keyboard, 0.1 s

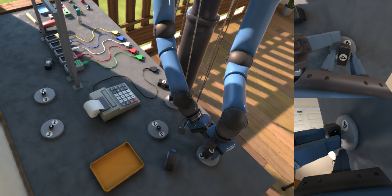R 343 779 412, 64 53 -56, -41 85 34, 0. L 316 758 363, 0 100 0, 49 0 -87, 43. Base. Camera 1678, 7 78 63, 100 -9 0

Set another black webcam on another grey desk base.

R> a2 r6 w3 k2 q1 j1 L> r7 w1
